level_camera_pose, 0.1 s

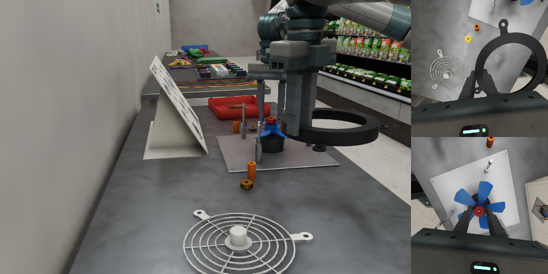R 184 269 958, 0 100 0, -93 0 38, 42. L 177 198 631, -1 100 0, 85 1 53, 23. Camera 1189, -1 32 95, 100 3 0
R546567489500600500407500538042 L544549408499600500585501553023

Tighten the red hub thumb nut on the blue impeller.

R546567489500600500402500519076 L544549408499600500585501553000
